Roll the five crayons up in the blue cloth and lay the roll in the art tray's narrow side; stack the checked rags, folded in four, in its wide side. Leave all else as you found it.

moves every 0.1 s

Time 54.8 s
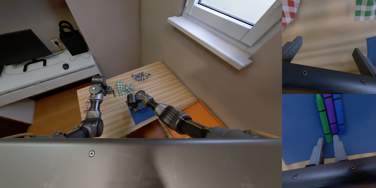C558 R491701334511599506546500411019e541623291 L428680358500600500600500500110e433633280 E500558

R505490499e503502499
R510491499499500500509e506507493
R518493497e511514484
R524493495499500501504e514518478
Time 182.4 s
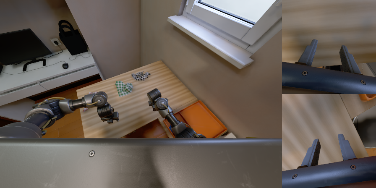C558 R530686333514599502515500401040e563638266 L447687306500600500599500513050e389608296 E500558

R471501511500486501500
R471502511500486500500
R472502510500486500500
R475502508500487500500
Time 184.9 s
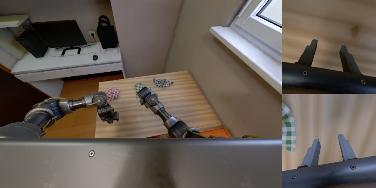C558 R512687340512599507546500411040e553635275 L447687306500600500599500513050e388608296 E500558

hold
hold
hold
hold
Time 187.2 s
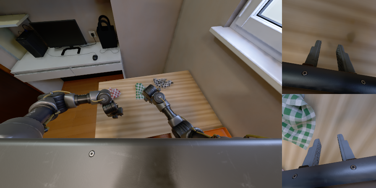C558 R517684351503598522567514427037e559635275 L454688317503599510599496513034e393603304 E500558

R508495525507487503500 L515503525505499499496
R508496525507487503500 L516503526505499499500
R507497525507487503500 L516503525505500499496
R505497524507487503500 L515503524504500498500
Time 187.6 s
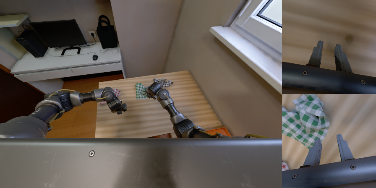C558 R520683361494595531579524443034e561634277 L460690328504598517599494514026e399604306 E500558

R502497523507487502500 L514503523503499499500
R501500522507488500500 L513504522
R500502523507490498497 L514505522
R500505525508490496497 L514506524500501501500
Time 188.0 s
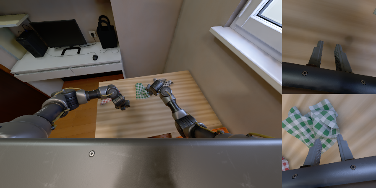C558 R521683372488591539588529461034e564632282 L467692338504598519599493515026e405605309 E500558

R499508526508489496497 L515506525499501501500
R499511527508489496500 L515507526499501501500e528495513
R498511528508489496500 L515508526499500501500
R499511527508489496500 L514507525499500501500
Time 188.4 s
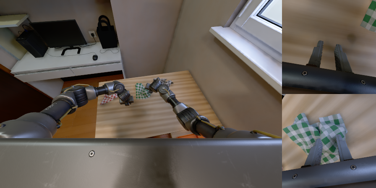C558 R520688384486587547594526479031e566627291 L473695349503598518599494514026e416603314 E500558

R498511525508490496500 L513507522499500501500
R498510521508491496500 L512506520499501501500
R498508518507491496500 L510505517
R499506513506492497500 L507504512500500501500
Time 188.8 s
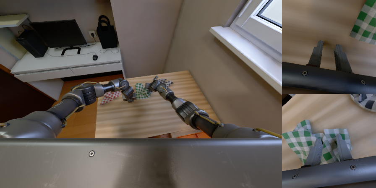C558 R520692392484583554597522494031e565622298 L477698356502599516599496513026e427603316 E500558

R499504509505494498500 L504503507500500501500
R499502504503496499500 L503501503
hold
hold
hold
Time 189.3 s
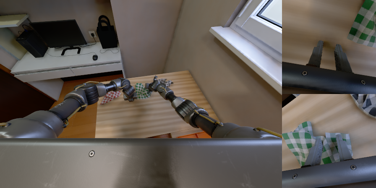C558 R520692394483581556598521500031e564620300 L478698358501599516599496513026e430602317 E500558

R499501502
R498502505
R497504510
R496506513
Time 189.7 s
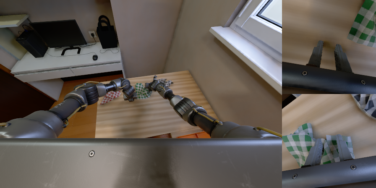C558 R519694397483581556598521500031e561618302 L478698358501599516599496513026e430602317 E500558

R496506513
R496507510
R498508508 L500500500
R499508504e470475517
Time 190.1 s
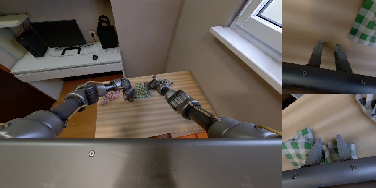C558 R518697400483581556598521500031e551610309 L478698358501599516599496513026e430602317 E500558

R499505501e479484509
R500503499e489494503
R501501499e496499500
Re499500500
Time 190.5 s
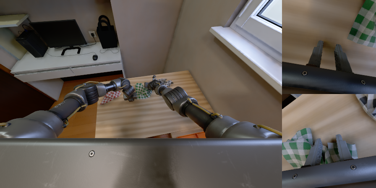C558 R517698401483581556598521500031e546606311 L478698358501599516599496513026e430602317 E500558

hold
hold
R500500500
R500502500 L500501500
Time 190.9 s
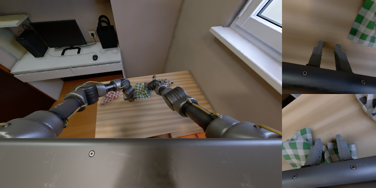C558 R518698401483581556598521500031e546606311 L478698358501599516599496513026e430602317 E500558

R500505500 L500505500
R500507500 L500507500
R500505500 L500506500
R500502500
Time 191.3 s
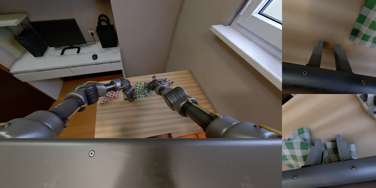C558 R517698401483581556598521499031e545606311 L478698358501599516599496513026e430602317 E500558

hold
hold
R500500500500500499496
hold
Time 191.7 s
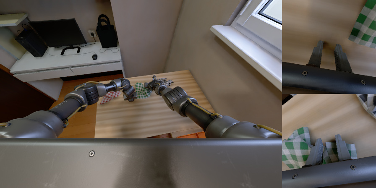C558 R517698401483581556598520499027e545605311 L478698358501599516599496513026e430602317 E500558

R500500500500500500496
R500500500500500500496
R500500499500500500496
R500500499500500500496
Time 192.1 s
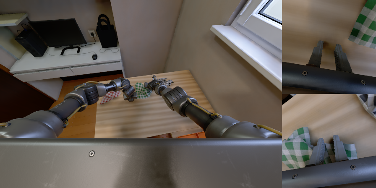C558 R517698401483581556598520499020e545605311 L478698358501599516599496513026e430602317 E500558

R500500500500500500496
R500500500500500500496
R500499500500500500496
R500500500500500500496
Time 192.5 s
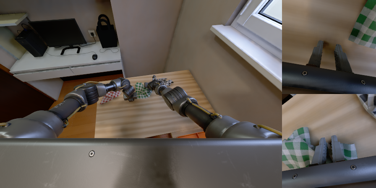C558 R518698401483581556598520499011e545605311 L478698358501599516599496513026e430602317 E500558

R500500500500500500497
R500500499500500500497
hold
R500500500500500500497
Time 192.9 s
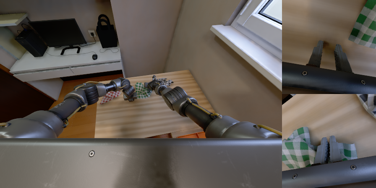C558 R517698401483581556598520499002e545605311 L478698358501599516599496513026e430602317 E500558

hold
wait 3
R500500500500500500506
R502498501e507506497 L502499501
R507495501500501500500e524520488 L507499505498500501500
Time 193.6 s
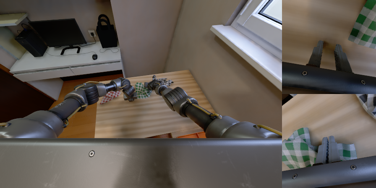C558 R518697401484581556598520499002e546606311 L479698358501599516599497513026e431602317 E500558

R510492496e538531480 L514499510497500502500
R513490491e540530478 L520499514497500503500
R516489491500499500500 L522499514
R518490493501499498500 L518499512
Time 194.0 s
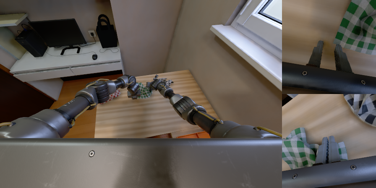C558 R522694398484581556598520499002e560617303 L485698363499599512599500513026e446599318 E500558

R517493493501498497500 L513501509500499501500
R517496493500498496500 L511502508
R516497495500499496500 L511502507500500500500
R514498495500499496500 L509502506
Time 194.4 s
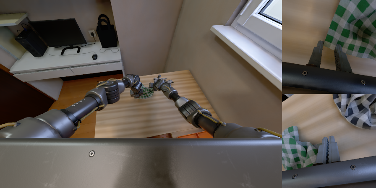C558 R530692396487582556599515501002e569621299 L491699366498599512599500514026e461597316 E500558

R510499496500499497500 L506501503
hold
hold
hold
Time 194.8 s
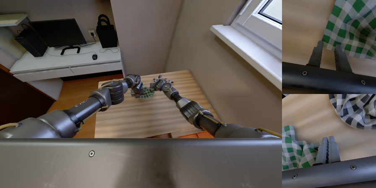C558 R532692395489582556599513502002e571621298 L492699367498599512599500514026e466596315 E500558

hold
hold
L502504500500504500500
L501508499500507500500
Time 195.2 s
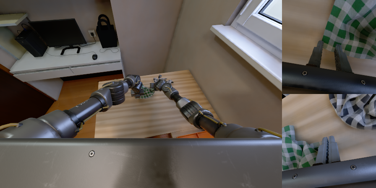C558 R532692395489582556599513502002e571621298 L492700367499599512599500511026e467596314 E500558

L500508498500506500500
hold
L500502500e494502501
Le493503501
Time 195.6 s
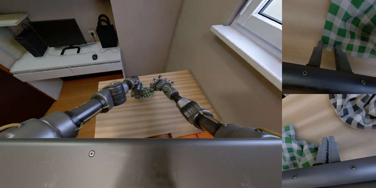C558 R532692395489582556599513502002e571621298 L492702367499599512600500507026e468597313 E500558

hold
L500502500500500500496
Le496502500
L499502500500500500497
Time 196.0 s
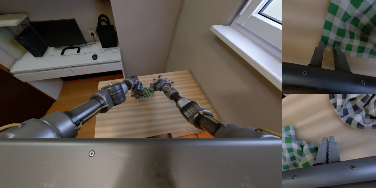C558 R532692395489582556599513502002e571621298 L492701367499599512600500507022e467598314 E500558

hold
hold
hold
L499502500500499501496e499502500
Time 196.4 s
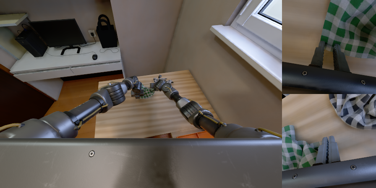C558 R532692395489582556599513502002e570621299 L493702367499599512600500507016e466598314 E500558

L500502500e498503499
L501502500500500500496
L501502500500500500500
L501502499500500500497e499502499
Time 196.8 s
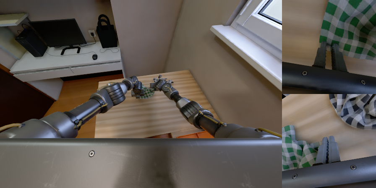C558 R532692395489582556599513502002e571621299 L493702367499599512600500507013e466598314 E500558

L502502499e497504499
L502502500500500500497e497504499
Le499502499
L500502499500500500504
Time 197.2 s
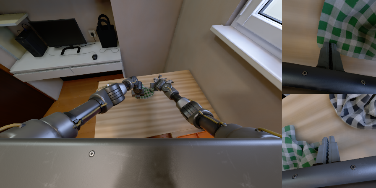C558 R532691395489582556599513502002e571621298 L494701367499599512600500507004e465599314 E500558

L500502499500500500497
hold
L500502500500500500497
Le497503499
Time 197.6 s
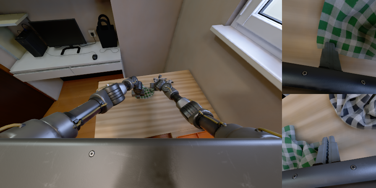C558 R532692395489582556599513502002e571621298 L494701367499599512600500506000e465599314 E500558

hold
hold
hold
hold
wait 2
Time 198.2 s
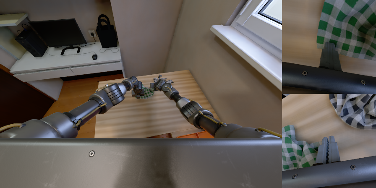C558 R532692395489582556599513502002e571621298 L494701367499599512600500506000e464600314 E500558

L500498500499499500514
L500495502498499500522
L500495505498500500500e503494503
L499497504497501500519e503495502
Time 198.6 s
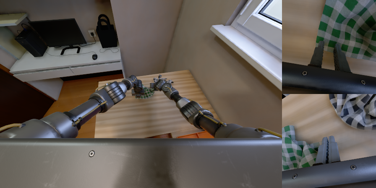C558 R532692395489582556599513502002e571621298 L494700368499600510600500507022e466598314 E500558

L499499502497502500500
L499500500497502500500
R500500500 L499503500498501500500
L499505500e494510495
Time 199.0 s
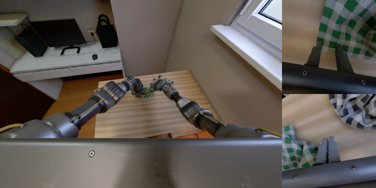C558 R532692395489582556599513502002e571621298 L493700368499600505600501505030e465598314 E500558

L499505500e495510495
L499503500500500500500e496507496
L500502500e498505497
L500502500e498505497
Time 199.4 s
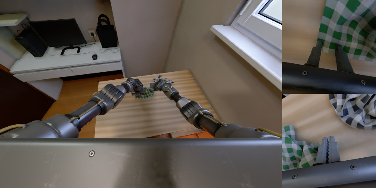C558 R532692395489582556599513502002e571621298 L493701368499600505600501505030e464601313 E500558

Le499504497
hold
hold
hold
L500502500500500500496
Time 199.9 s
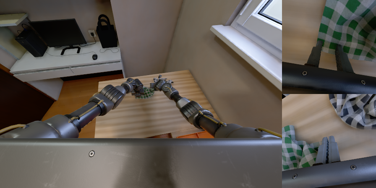C558 R532692395489582556599513502002e571621299 L493702369499600505600500505030e463602312 E500558

Le498504498
hold
hold
L500502500500499500496
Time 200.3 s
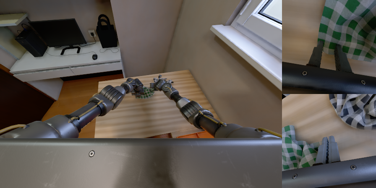C558 R532691395489582556599513502002e571621298 L493701369500600505600500505026e463603312 E500558

hold
L500501500500500500497e497506496
Le496507495
hold
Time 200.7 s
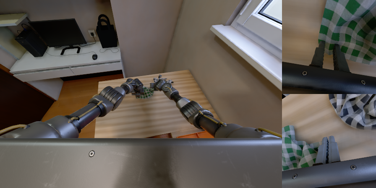C558 R532692395489582556599513502002e571621298 L493701369500600504600500505019e462604311 E500558

hold
hold
L500502499501500500497
hold
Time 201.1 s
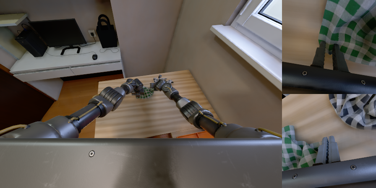C558 R532692395489582556599513502002e571621298 L493702369500600505600500505017e462605310 E500558

L500501499500500500500
hold
L500502499500500501496
hold
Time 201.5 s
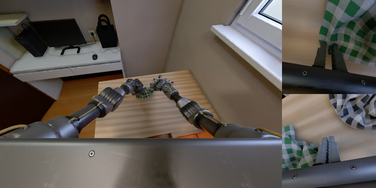C558 R532692395489582556599513502002e571621298 L494702369500600505600500505013e462605310 E500558

L500502499500500500500
hold
hold
hold
L500502499500500500497
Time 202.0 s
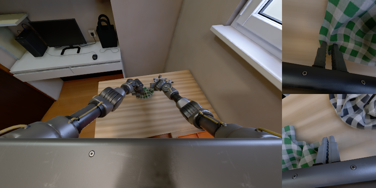C558 R532692395489582556599513502002e571621298 L494702369500600505600500505013e462605310 E500558

L500502499500500500497e500504497
L500502499500500500497e500505496
L500502499500500500497e500503498
Le500501499
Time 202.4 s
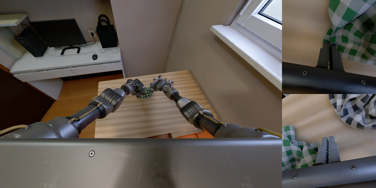C558 R532692395489582556599513502002e571621298 L494702369500600505600500505004e462606309 E500558

L499502499500500500505
hold
hold
hold
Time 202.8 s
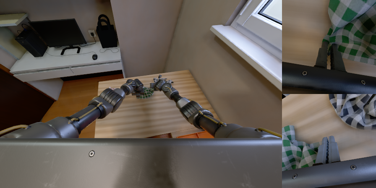C558 R532692395489582556599513502002e571621298 L494702369500600505600500505008e461606309 E500558

hold
L500502499500500500497
hold
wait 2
L500502499500500500497
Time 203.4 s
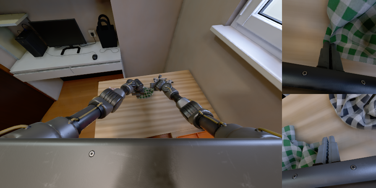C558 R532692395489582556599513502002e571621298 L494702369500600505600500505003e461606309 E500558

hold
hold
L500502499500500500506
hold
hold
